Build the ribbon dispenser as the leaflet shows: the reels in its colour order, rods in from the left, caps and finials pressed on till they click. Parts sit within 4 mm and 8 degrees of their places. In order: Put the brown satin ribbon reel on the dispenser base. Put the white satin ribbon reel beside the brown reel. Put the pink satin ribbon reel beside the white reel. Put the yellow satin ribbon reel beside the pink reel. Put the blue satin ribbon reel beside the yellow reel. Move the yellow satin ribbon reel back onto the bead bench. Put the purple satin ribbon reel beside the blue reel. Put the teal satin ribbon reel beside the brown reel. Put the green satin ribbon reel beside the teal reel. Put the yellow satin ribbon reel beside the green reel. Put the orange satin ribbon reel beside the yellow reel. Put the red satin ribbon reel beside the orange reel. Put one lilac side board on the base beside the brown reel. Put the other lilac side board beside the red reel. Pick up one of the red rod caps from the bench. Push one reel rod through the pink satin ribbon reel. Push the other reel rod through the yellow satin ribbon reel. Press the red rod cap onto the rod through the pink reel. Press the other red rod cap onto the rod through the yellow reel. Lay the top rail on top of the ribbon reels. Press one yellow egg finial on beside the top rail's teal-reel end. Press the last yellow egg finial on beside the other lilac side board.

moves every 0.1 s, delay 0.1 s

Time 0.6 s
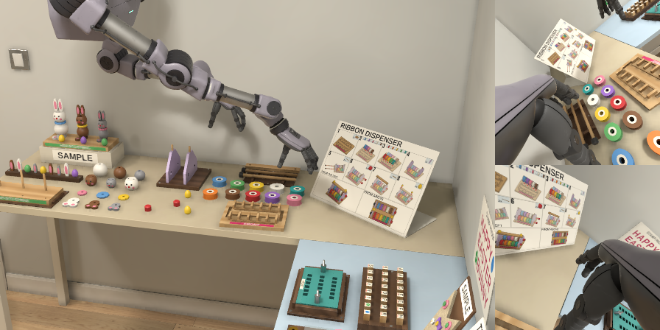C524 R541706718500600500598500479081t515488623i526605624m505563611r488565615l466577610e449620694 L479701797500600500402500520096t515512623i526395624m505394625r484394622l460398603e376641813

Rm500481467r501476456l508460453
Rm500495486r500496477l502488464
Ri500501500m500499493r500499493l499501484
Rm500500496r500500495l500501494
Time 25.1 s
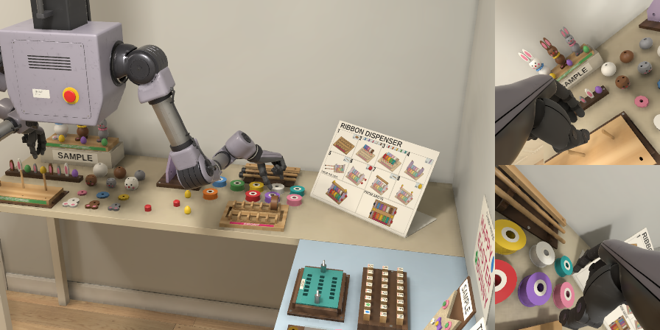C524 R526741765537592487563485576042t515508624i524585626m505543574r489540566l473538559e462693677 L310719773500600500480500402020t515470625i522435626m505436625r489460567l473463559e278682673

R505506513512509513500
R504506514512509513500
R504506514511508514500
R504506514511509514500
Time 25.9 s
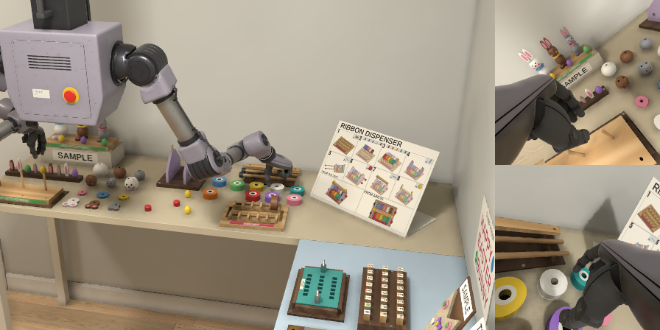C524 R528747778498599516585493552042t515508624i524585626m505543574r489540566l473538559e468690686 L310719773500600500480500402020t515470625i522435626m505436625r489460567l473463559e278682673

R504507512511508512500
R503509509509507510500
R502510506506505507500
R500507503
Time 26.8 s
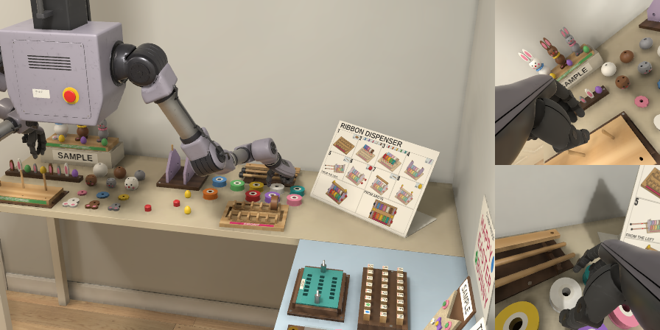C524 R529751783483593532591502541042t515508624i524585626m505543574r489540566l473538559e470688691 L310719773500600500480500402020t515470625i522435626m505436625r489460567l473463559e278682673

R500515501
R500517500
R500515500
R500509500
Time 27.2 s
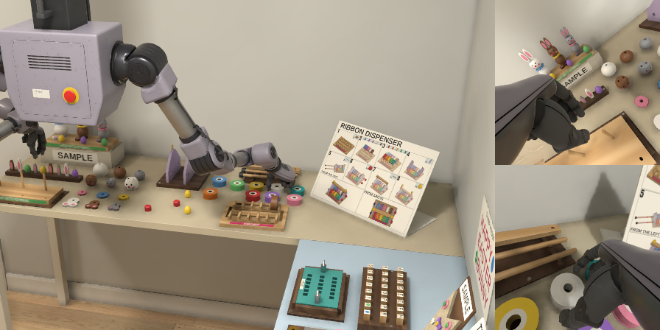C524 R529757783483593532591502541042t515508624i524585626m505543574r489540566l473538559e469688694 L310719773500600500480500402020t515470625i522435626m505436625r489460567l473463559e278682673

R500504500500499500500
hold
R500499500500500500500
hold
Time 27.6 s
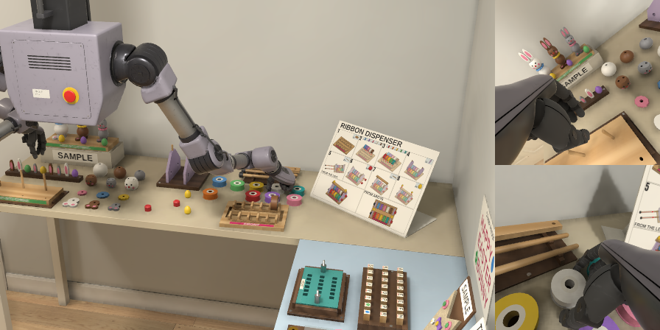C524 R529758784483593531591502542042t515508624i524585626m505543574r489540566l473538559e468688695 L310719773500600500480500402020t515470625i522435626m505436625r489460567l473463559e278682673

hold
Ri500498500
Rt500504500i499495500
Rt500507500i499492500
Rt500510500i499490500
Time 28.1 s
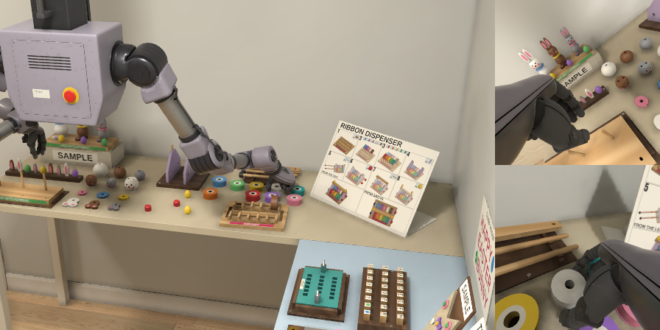C524 R529758784483593532591502542040t515508624i524583626m505543574r489540566l473538559e468688695 L310719773500600500480500402020t515470625i522435626m505436625r489460567l473463559e278682673

Rt500510500i499490500
Rt501503500i500495499
Rt502516498i499482496m500500497r500500498l500500498
Rt503529494i498471491r500500497
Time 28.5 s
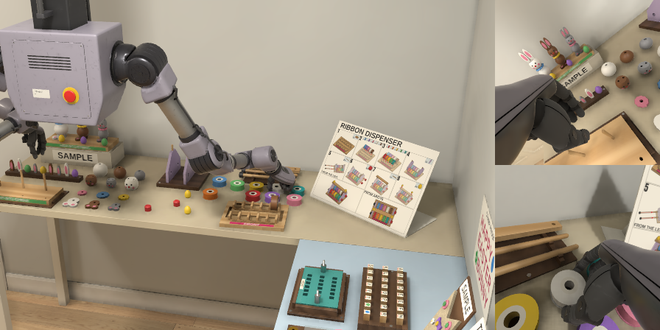C524 R529758784483593532591502542033t514513625i523578626m505543574r489540566l473538559e468688695 L310719773500600500480500402020t515470625i522435626m505436625r489460567l473463559e278682673

R500499499t503534492i497468490m500500497l500500497
R500488498499499499500t504536491i497466489m500500497r500500497
R499478497498498497500m500500497r500500497l500500498
R497476493495495493500m500500497l500500498
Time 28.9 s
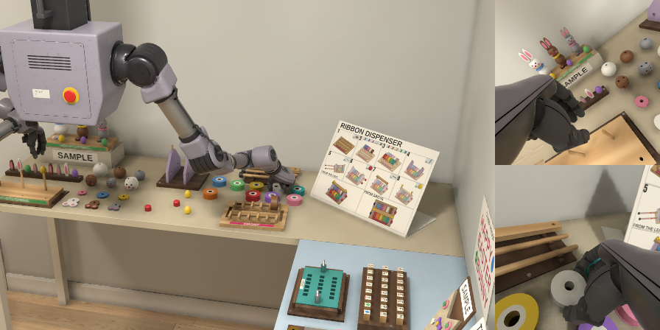C524 R529755783484594531590502543030t512514624i523575625m505543570r489540563l473538556e469689692 L310719773500600500480500402020t515470625i522435626m505436625r489460567l473463559e278682673

R495481488492492489500t507535490m500500497r500500497l500500498
R493487485491491487500
R493490485490491487500i497466488m500500497r500501497l500501498
R493492486490491487500
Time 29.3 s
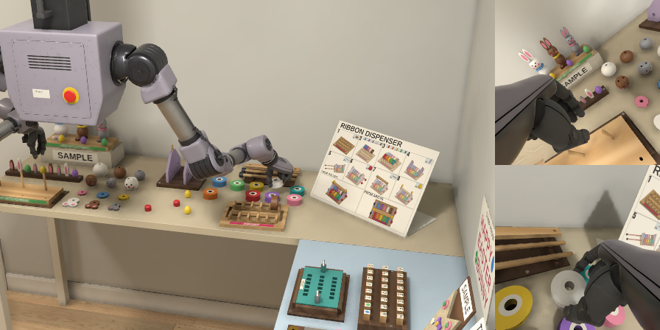C524 R527748778495598521586494551030t512515624i523576626m505544567r489540560l473538554e469690685 L310719773500600500480500402020t515470625i522435626m505436625r489460567l473463559e278682673

R494492486490490487500t508534491m500500497r500501498l500501498
R494493485491490487500
R493493484490490487500
R493494485490491487500m500501499r500501499l500501499
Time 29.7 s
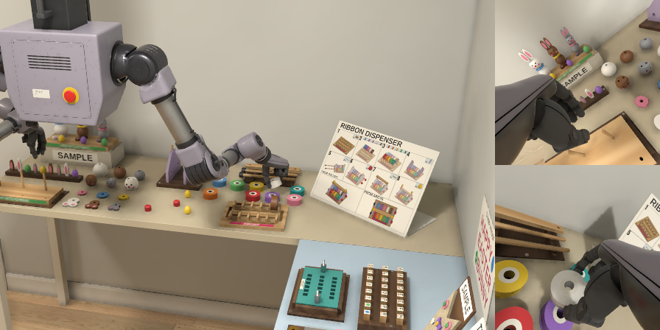C524 R525745772512599507576486563030t513515624i523576626m505544564r488541557l473539552e466691679 L310719773500600500480500402020t515470625i522435626m505436625r489460567l473463559e278682673

R493494485490491487500
R493494485491491487500
R493494484490490487500
R493494485490491487500
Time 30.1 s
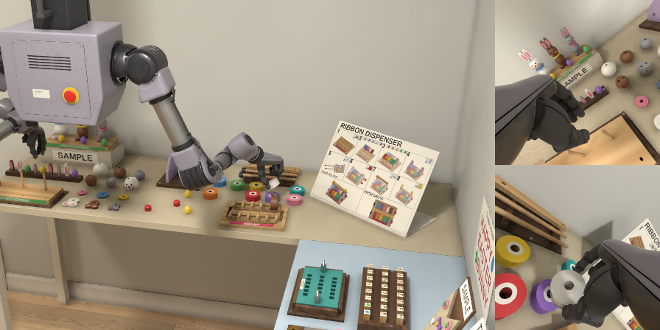C524 R523742765530595496564483575031t514515624i523576626m505544563r488542556l472540551e463692673 L310719773500600500480500402020t515470625i522435626m505436625r489460567l473463559e278682673

R494494485490491486500
R493495484491491486500
R493495484491490487500
R494495484490490487500
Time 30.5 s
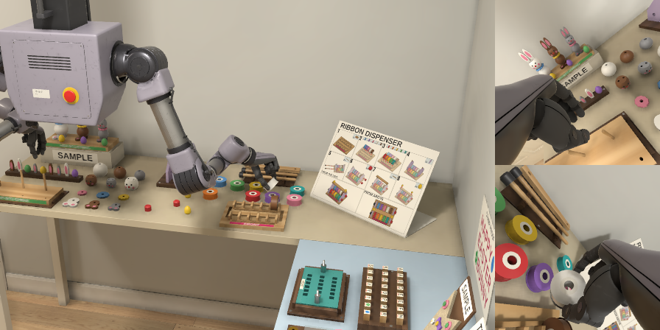C524 R521739757552585488548483586031t514515624i523576626m505544563r488542556l472540551e459693664 L310719773500600500480500402020t515470625i522435626m505436625r489460567l473463559e278682673

R494494484490491487500
R494495483490491487500
R494497484490491487500
R494502484491491487500
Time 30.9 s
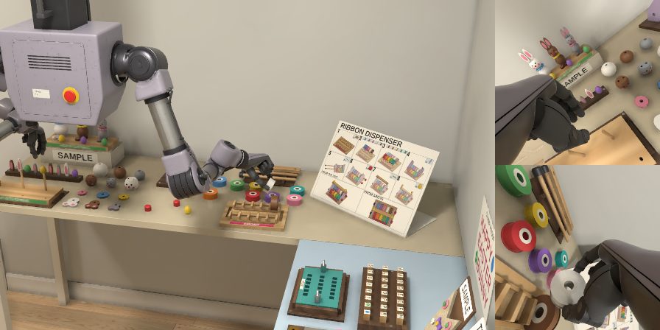C524 R519736751566573486534487593031t514515624i523576626m505544563r488542556l472540551e457692659 L310719773500600500480500402020t515470625i522435626m505436625r489460567l473463559e278682673

R494508485492491488500
R496516488493494491500
R498519493496496494500
R499512498
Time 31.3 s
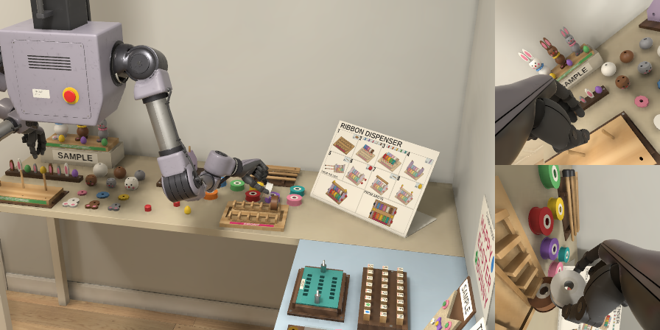C524 R517739745579559486522494597031t514515624i523576626m505544563r488542556l472540551e453691653 L310719773500600500480500402020t515470625i522435626m505436625r489460567l473463559e278682673

hold
hold
R500500500
R500501500499500500500
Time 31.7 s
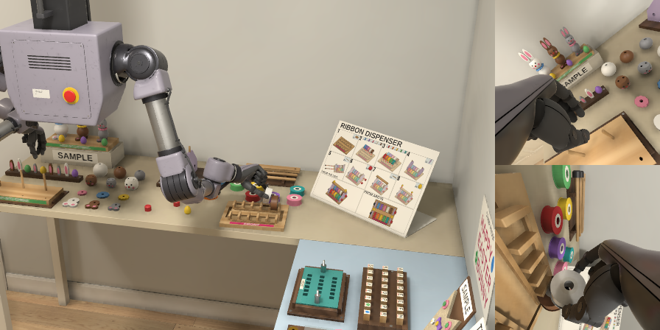C524 R517742744581557487520495598031t514515624i523576626m505544563r488542556l472540551e453692653 L310719773500600500480500402020t515470625i522435626m505436625r489460567l473463559e278682673

R499505501
R499508503
R500507502
R502504500499500499500
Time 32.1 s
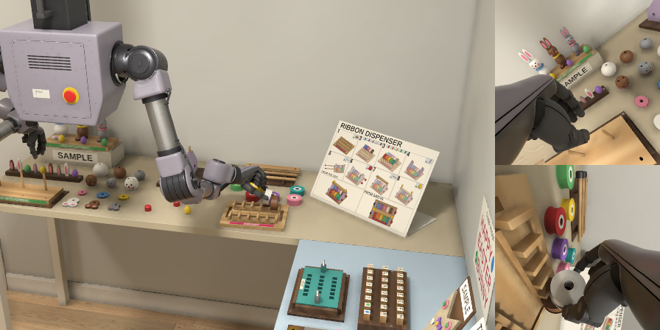C524 R517744745581557486520495598031t514515624i523576626m505544563r488542556l472540551e452692654 L310719773500600500480500402020t515470625i522435626m505436625r489460567l473463559e278682673

R501503499499500494500
R497506500498500489500
R493509501498500486500
R493510502498500486500
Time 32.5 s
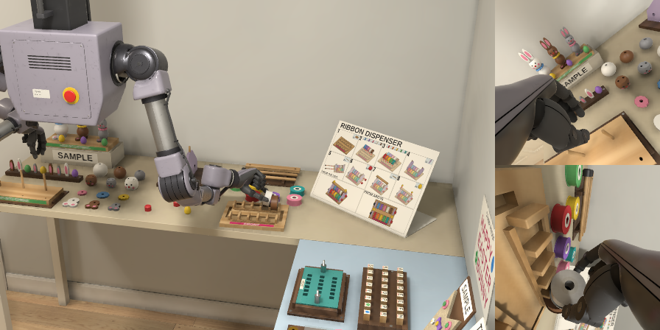C524 R516746745588545485519495598031t514515624i523576626m505544563r488542556l472540551e450694657 L310719773500600500480500402020t515470625i522435626m505436625r489460567l473463559e278682673

R495509501499500489500
R497507500499500493500
R499505500
hold
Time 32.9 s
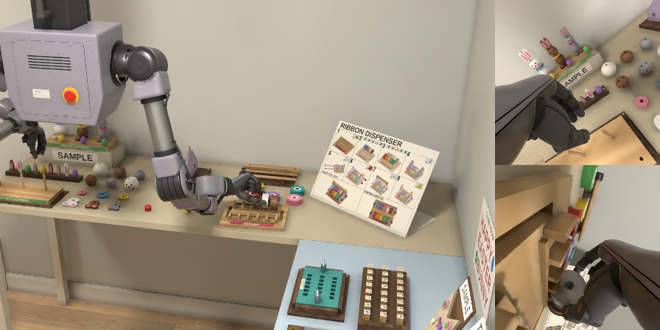C524 R515749745592535484519494598031t514515624i523576626m505544563r488542556l472540551e448695660 L310719773500600500480500402020t515470625i522435626m505436625r489460567l473463559e278682673

R500500500
hold
Rt505527494i497473492r500501500
Rt502509499i499491499
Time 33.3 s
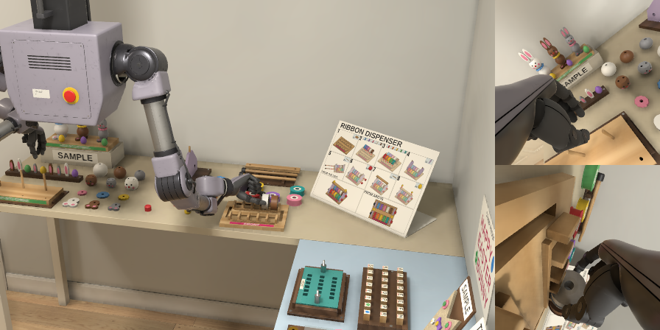C524 R515749745592535484519495598031t514515624i523576626m505544563r488542556l472540551e448695660 L310719773500600500480500402020t515470625i522435626m505436625r489460567l473463559e278682673

Rt500499500i500501500r500499500
Rr500499500
hold
Rt499500500i500500499
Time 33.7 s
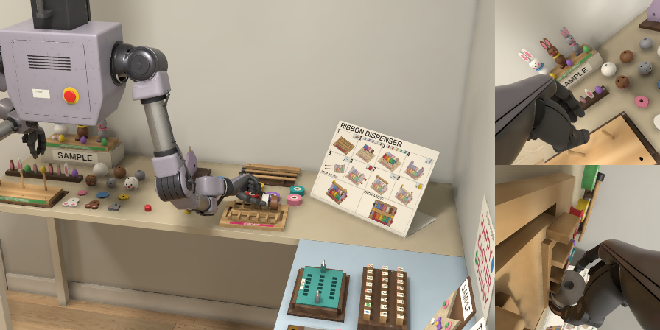C524 R515749745592535484519495598034t514512624i523578626m505544563r488542556l472540551e448695660 L310719773500600500480500402020t515470625i522435626m505436625r489460567l473463559e278682673

Rt500498500i500502500
Rt500494500i500506500m500499503r500499503l500499502
Rt501493500i501509501m500500506r500499505l500498505
Rt501496500i501505500m500500507r500498506l501498506
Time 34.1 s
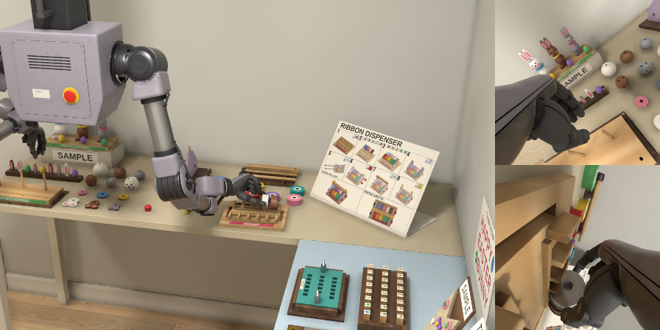C524 R515749745592535484519495598039t514509624i524582626m505544564r488541558l472539552e448695660 L310719773500600500480500402020t515470625i522435626m505436625r489460567l473463559e278682673

Rt501500500m500500506r500499506l500499505
Rm500500505r500500505l500500504
Rm500499504l500500502
Rt500501500m500500503
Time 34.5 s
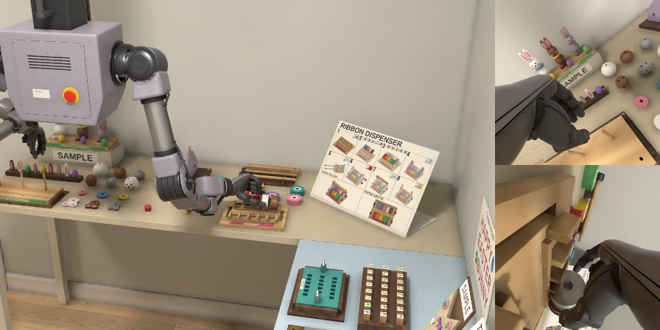C524 R515749745592535484519495598043t515507624i524585626m505544573r489540565l473538559e448695660 L310719773500600500480500402020t515470625i522435626m505436625r489460567l473463559e278682673

R500498500l500500501
R501487501501501501500
R503477502503502503500
R507476504507505508500
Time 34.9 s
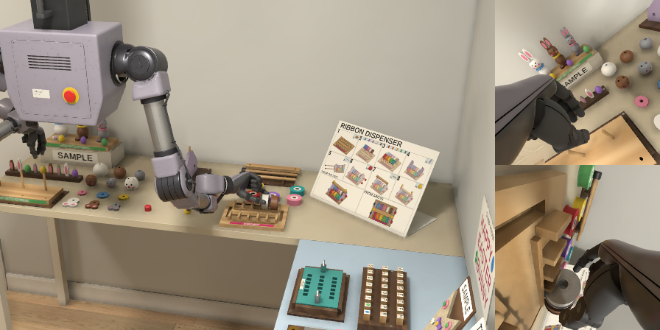C524 R515745745592536484520494598042t515507624i524585626m505544574r489540566l473538560e448695659 L310719773500600500480500402020t515470625i522435626m505436625r489460567l473463559e278682673

R510481505510508511500
R512485507511509513500
R512488507511509513500
R512490506512510513500
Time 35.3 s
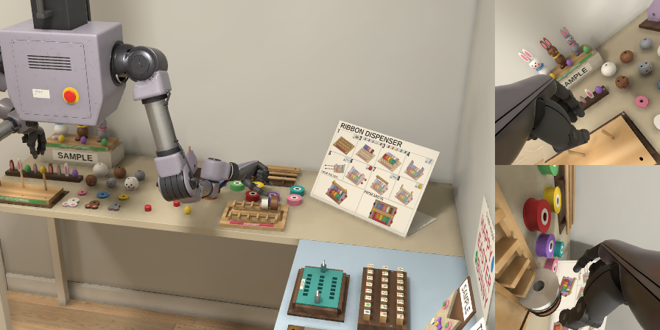C524 R519738748582553481532485594042t515507624i524585626m505544574r489540566l473538560e450694659 L310719773500600500480500402020t515470625i522435626m505436625r489460567l473463559e278682673

R512492505512510513500
R512493506512510514500
R512494506511509513500
R512495505511509513500
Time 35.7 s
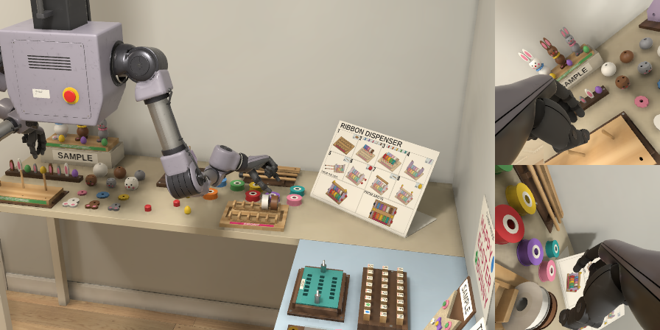C524 R523736750567572481548477585042t515507624i524585626m505544574r489540566l473538560e455693662 L310719773500600500480500402020t515470625i522435626m505436625r489460567l473463559e278682673

R512496505512509513500
R513497505512509513500
R513499505512510513500
R512502505511510514500
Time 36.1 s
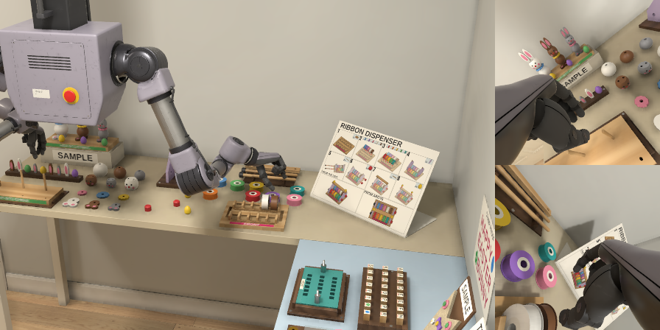C524 R528735752548587488565475571042t515507624i524585626m505544574r489540566l473538560e464690664 L310719773500600500480500402020t515470625i522435626m505436625r489460567l473463559e278682673

R513503505512509514500
R513505504512509513500
R513507504511509513500
R512509504512509514500
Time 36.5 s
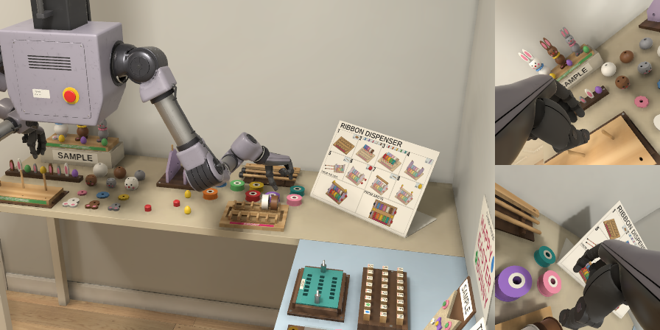C524 R532737754531595497577477559042t515507624i524585626m505544574r489540566l473538560e470688665 L310719773500600500480500402020t515470625i522435626m505436625r489460567l473463559e278682673

R513509505512509514500
R513510504512509513500
R513511504512509513500
R512512503512510513500
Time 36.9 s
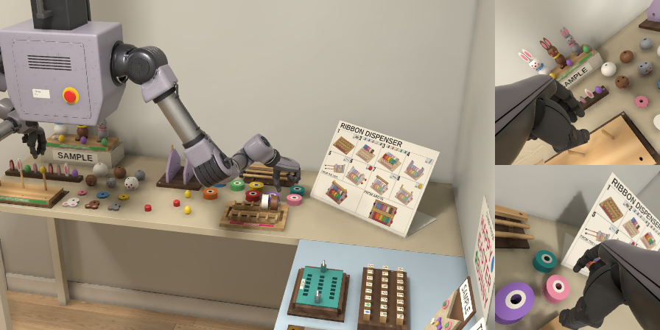C524 R537742757512599510588485545042t515507624i524585626m505544574r489540566l473538560e475685667 L310719773500600500480500402020t515470625i522435626m505436625r489460567l473463559e278682673

R513512504512510514500
R512512504511509513500
R511512503510508512500
R509513502509507510500
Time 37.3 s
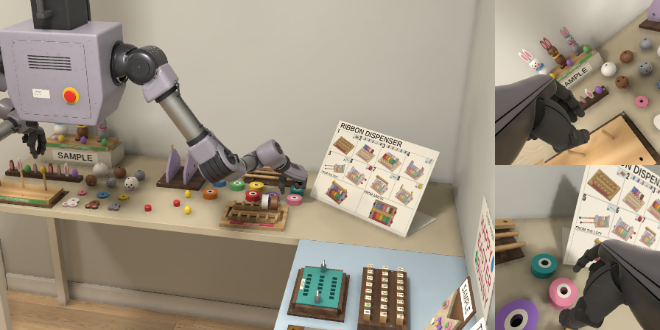C524 R541747759495596526595496531042t515507624i524585626m505544574r489540566l473538560e479683669 L310719773500600500480500402020t515470625i522435626m505436625r489460567l473463559e278682673

R506512502506505506500
R502508501503503503500
hold
hold
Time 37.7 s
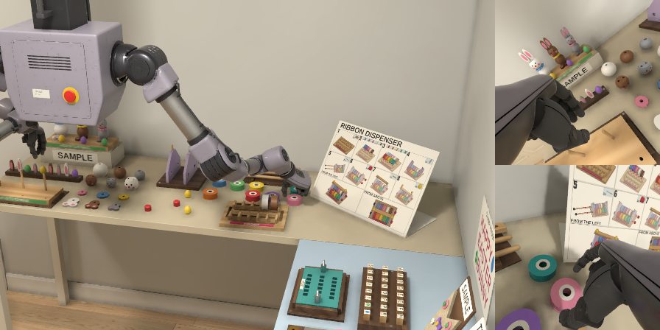C524 R543751760489593534597502525042t515507624i524585626m505544574r489540566l473538560e479683672 L310719773500600500480500402020t515470625i522435626m505436625r489460567l473463559e278682673

hold
R500509500500499500500
R500516500
R500519500
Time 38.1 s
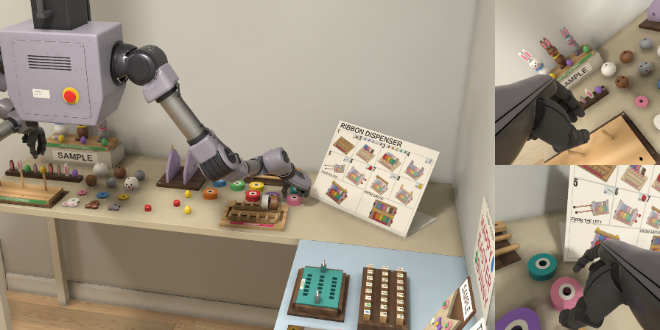C524 R543753760489593534597502526042t515507624i524585626m505544574r489540566l473538560e479684673 L310719773500600500480500402020t515470625i522435626m505436625r489460567l473463559e278682673

R500515500
R500509500
hold
hold
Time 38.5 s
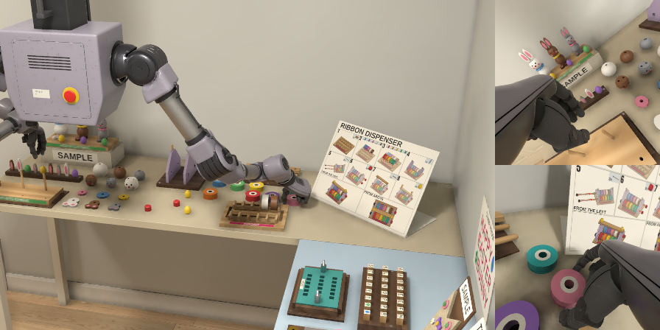C524 R543758760489593534597502526042t515507624i524585626m505544574r489540566l473538560e476685677 L310719773500600500480500402020t515470625i522435626m505436625r489460567l473463559e278682673

hold
Rt500502500i500496500
Rt500506500i499493500
Rt500509500i499490500
Rt500510500i499489500
Rt500498500i500499500
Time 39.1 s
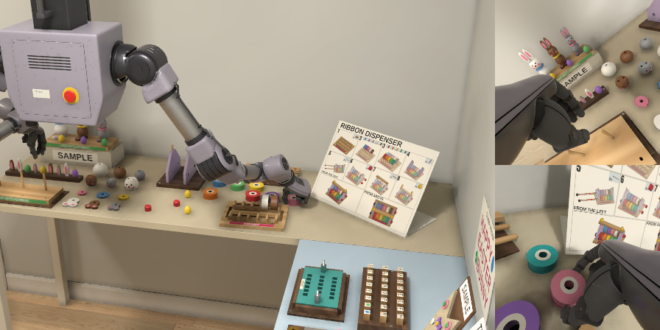C524 R543758760489593534597502526034t515513624i523578626m505544574r489540566l473538560e476685677 L310719773500600500480500402020t515470625i522435626m505436625r489460567l473463559e278682673

Rt501510499i499488498m500500499r500500499l500500499
Rt502524496i498476494m500500497r500500497l500500497
Rt503535492i497468490
R500494500499499499500m500500497r500500497
